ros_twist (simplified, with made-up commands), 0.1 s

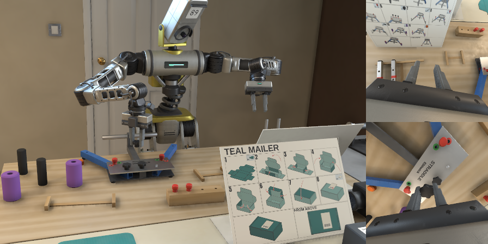R 462 -259 138, 0 0 -100, 63 78 0, 29. L 457 275 253, 57 -15 -81, -26 -97 -1, 36. Base. Camera 1925 -550 670, -91 30 -28, 30 95 4

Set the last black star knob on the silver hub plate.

right_twist: {linear: {x: 0.021, y: 0.110, z: -0.010}, angular: {x: 0.00, y: -0.01, z: 1.35}}
right_gripper: {position: 0.001}
left_twist: {linear: {x: 0.000, y: 0.000, z: 0.000}, angular: {x: 0.00, y: 0.00, z: 0.00}}
left_gripper: {position: 0.036}
cmd_vel: {linear: {x: 0.000, y: 0.000}, angular: {z: 0.00}}
